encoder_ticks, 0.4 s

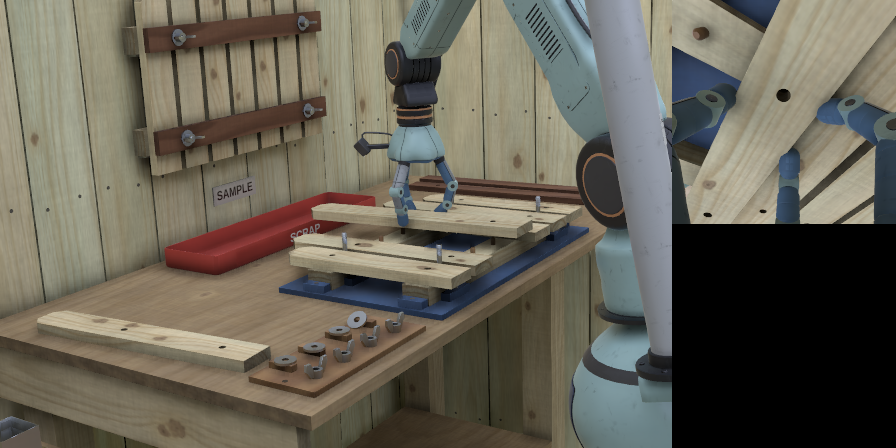R joints 36 20 101 9 51 57, 382 -279 74, 0 1 -100, -15 -99 -1, 60, tips 0 -47 147, 26 21 145, -26 21 145. Torso joints 167. Base. Camera -271 1234 467, 46 -86 -24, -89 -46 -6
2455,2281,3193,2148,2626,2702,60,0,-47,147,26,21,145,-26,21,145,167,0,0,2048

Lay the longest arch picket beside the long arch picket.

2456,2280,3197,2158,2621,2694,45,0,-28,143,19,11,142,-20,11,142,167,0,0,2048
